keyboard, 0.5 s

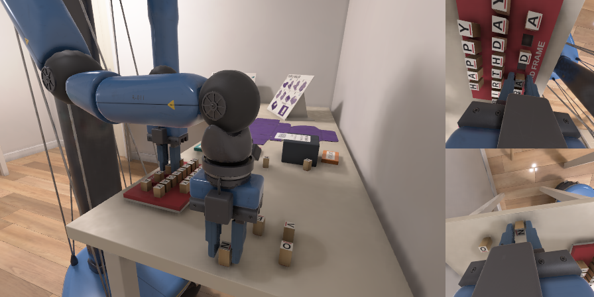R 9 261 286, 0 100 1, -95 0 31, 27. L -141 253 579, 0 100 0, -94 0 35, 25. Base. Camera 289, 1 32 95, 100 -2 0

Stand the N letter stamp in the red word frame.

R> a1 r19 w1 q1 x27 L> d1 r14 z5
